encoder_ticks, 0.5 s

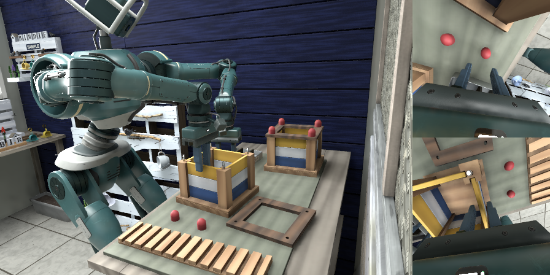R joints 97 26 -104 106 -88 77 -93, 412 -64 142, 0 0 -100, -14 -99 0, 26. L joints 90 51 -113 121 77 -71 -12, 364 199 64, 0 0 -100, -99 -11 0, 43. Torso joints 291. Base. Camera 820 -773 451, -47 84 -27, 88 47 -6
3147,2347,860,3258,1050,2926,992,26,3067,2633,764,3426,2925,1245,1913,43,291,0,0,2048

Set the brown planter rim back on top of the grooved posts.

3184,2352,882,3100,1117,2976,1270,54,3066,2632,764,3425,2924,1246,1913,43,292,0,0,2048
